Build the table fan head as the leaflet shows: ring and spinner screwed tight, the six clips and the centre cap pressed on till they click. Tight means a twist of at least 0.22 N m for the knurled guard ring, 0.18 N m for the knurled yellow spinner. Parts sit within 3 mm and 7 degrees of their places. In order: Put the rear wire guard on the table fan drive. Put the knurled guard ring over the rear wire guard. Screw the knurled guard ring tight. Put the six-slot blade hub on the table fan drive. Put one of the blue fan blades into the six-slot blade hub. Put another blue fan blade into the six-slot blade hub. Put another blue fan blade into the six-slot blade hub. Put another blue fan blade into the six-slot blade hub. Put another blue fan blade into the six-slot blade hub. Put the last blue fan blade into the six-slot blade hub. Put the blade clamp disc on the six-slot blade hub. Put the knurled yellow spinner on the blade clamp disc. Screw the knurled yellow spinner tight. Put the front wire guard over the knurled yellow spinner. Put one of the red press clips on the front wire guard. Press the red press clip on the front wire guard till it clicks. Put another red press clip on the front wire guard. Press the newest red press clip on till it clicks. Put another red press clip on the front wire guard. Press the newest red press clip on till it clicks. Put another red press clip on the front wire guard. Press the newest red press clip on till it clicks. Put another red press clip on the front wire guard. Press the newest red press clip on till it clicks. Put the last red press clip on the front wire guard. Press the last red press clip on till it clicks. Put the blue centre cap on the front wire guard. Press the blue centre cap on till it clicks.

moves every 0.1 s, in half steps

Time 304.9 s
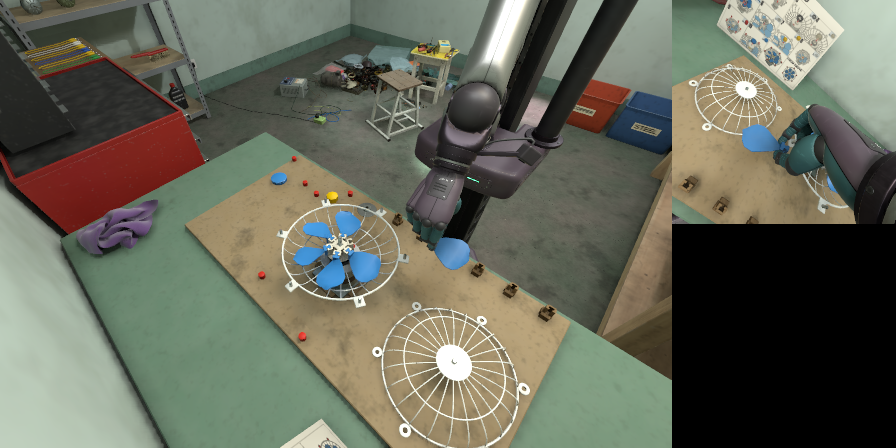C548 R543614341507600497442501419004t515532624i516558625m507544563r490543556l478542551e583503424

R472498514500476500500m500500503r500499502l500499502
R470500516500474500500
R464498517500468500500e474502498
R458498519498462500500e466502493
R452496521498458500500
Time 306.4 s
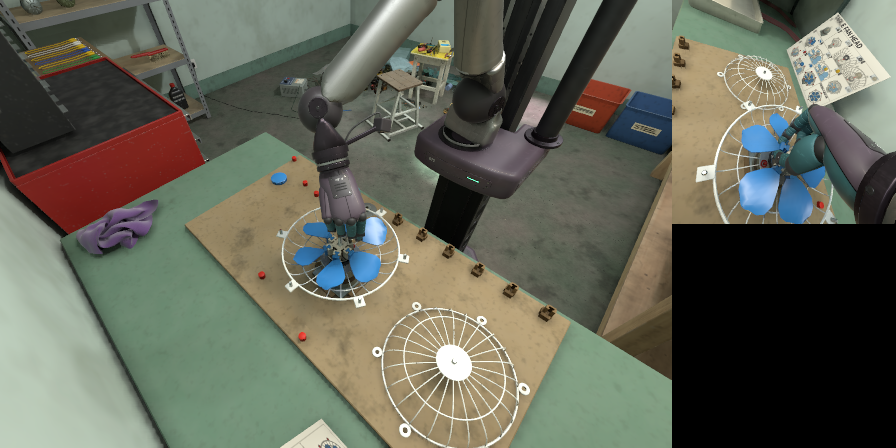C548 R506616349510599503521501402003t515533624i516557625m507544564r490543557l478542551e551511410

R496500500t500503499i500497499
Rm500500501r500499501l501499501
Rm500499503r500499502l501499502
Rt501504499
hold
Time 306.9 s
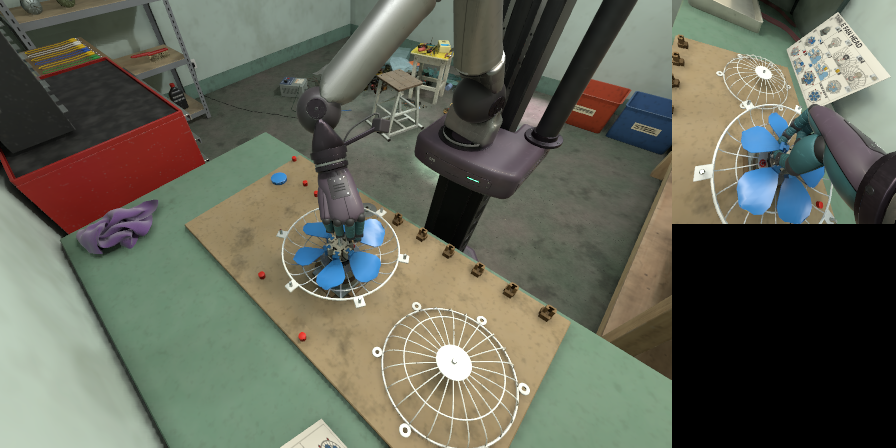C548 R505616348510599503521501402004t515532624i516558625m507544566r490542558l479541553e550511409

hold
hold
hold
R500500502498498494500
R498502504498498488500
R496504504498496478500
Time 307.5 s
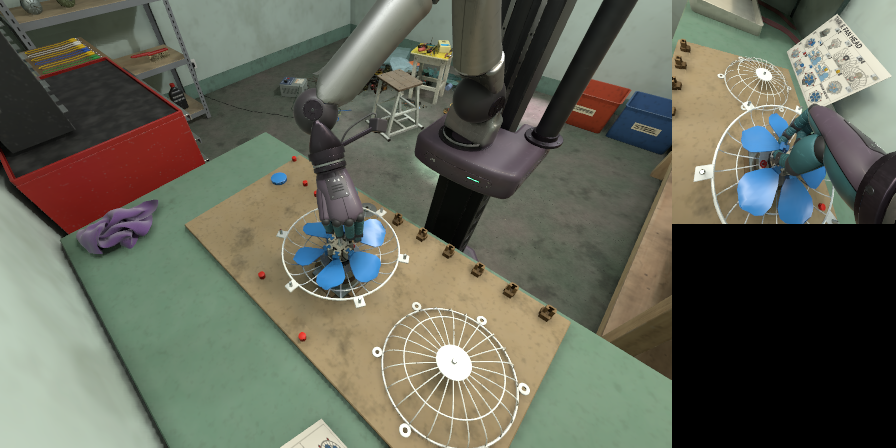C548 R505617349514599502521499402004t515532624i516558625m507544566r490542559l479541553e549512409

R496506504498496472500
R496506504496496470500
R498506504496496472500
R498504504496496478500
R500504504498498484500
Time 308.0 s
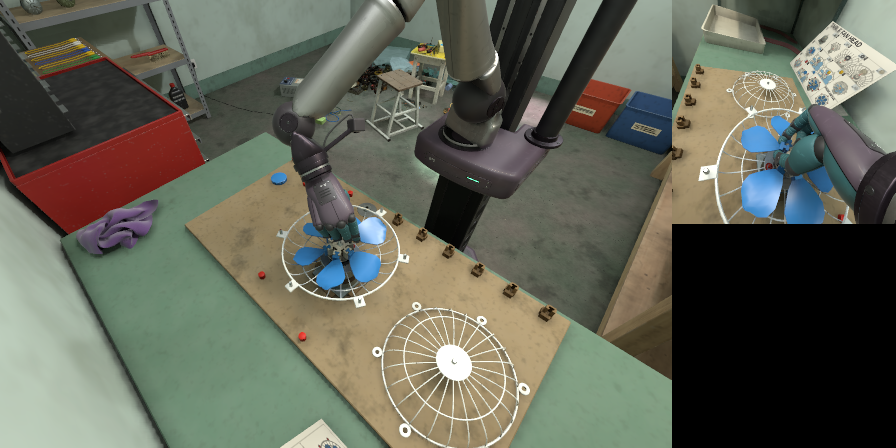C548 R505618349532595501524493403004t515532624i516558625m507544566r490542559l479541553e540517407

R500502502
hold
hold
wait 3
R500500502498500498500
R502502502
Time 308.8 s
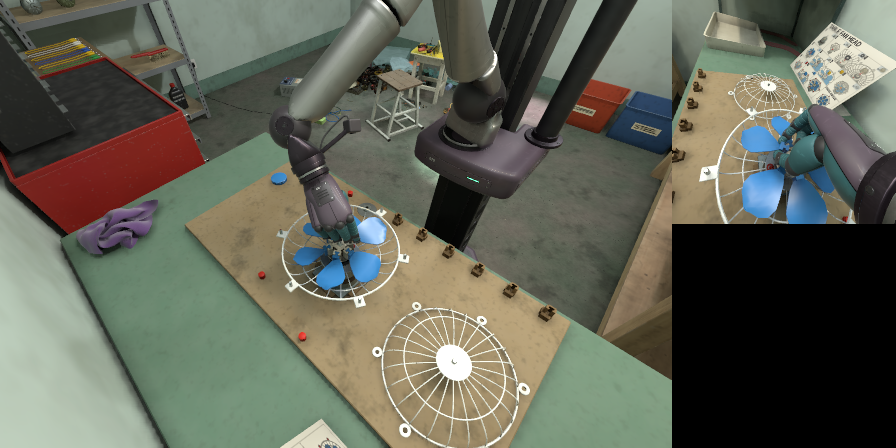C548 R505618349535594501523492403004t515532624i516558625m507544566r490542559l479541553e538518406

hold
R502502502
R502504502
R500510502
R500514502
